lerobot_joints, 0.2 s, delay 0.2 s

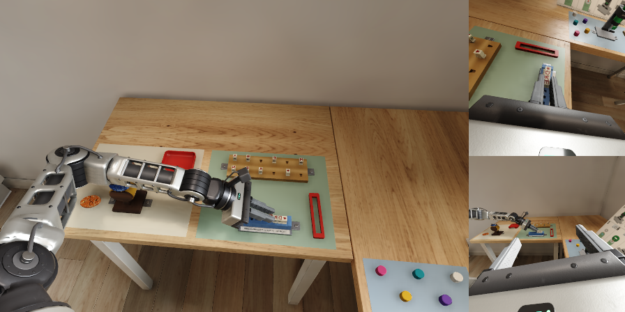R joints 5 25 54 141 -68 90 -29, 300 -252 289, 59 80 -7, 80 -57 18, 110. L joints 42 65 -58 115 -121 30 10, 501 188 54, 64 -53 -56, -64 -77 0, 12. Torso joints 324. Camera 259 -53 715, 33 53 -78, 83 -55 -3
{"right_j1.pos": 4.6, "right_j2.pos": 25.4, "right_j3.pos": 54.1, "right_j4.pos": 140.7, "right_j5.pos": -68.0, "right_j6.pos": 89.8, "right_j7.pos": -28.8, "right_grip.pos": 100, "left_j1.pos": 41.9, "left_j2.pos": 65.3, "left_j3.pos": -58.1, "left_j4.pos": 114.5, "left_j5.pos": -120.6, "left_j6.pos": 30.4, "left_j7.pos": 10.1, "left_grip.pos": 11, "t1.pos": 323.7}

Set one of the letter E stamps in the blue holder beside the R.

{"right_j1.pos": 4.6, "right_j2.pos": 25.4, "right_j3.pos": 54.1, "right_j4.pos": 140.7, "right_j5.pos": -68.1, "right_j6.pos": 89.8, "right_j7.pos": -28.8, "right_grip.pos": 100, "left_j1.pos": 41.2, "left_j2.pos": 64.9, "left_j3.pos": -58.3, "left_j4.pos": 113.9, "left_j5.pos": -121.1, "left_j6.pos": 29.7, "left_j7.pos": 9.9, "left_grip.pos": 0, "t1.pos": 323.7}
